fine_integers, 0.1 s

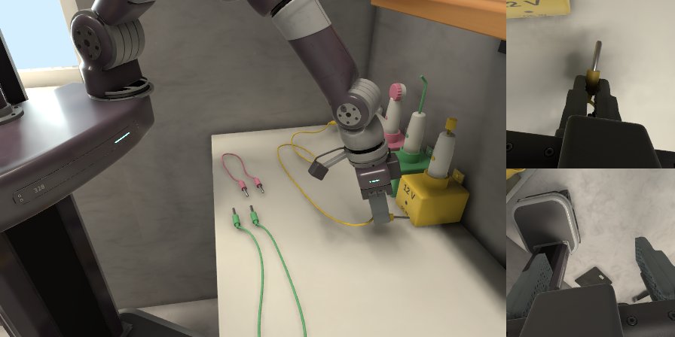R 262 -358 261, 0 0 -100, 0 -100 0, 94. L 596 206 63, 29 7 -95, 26 -96 1, 13. Base. Camera 584 -338 477, -35 78 -52, 92 38 -4
26215,-35775,26133,-31411,-6,25,9400,59601,20570,6287,-30431,-4103,-4732,1252,0,0,0

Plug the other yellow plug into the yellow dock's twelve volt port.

26212,-35772,26133,-31414,-6,9,9400,59110,22508,5603,-30122,-5405,-4538,0,4,1,0
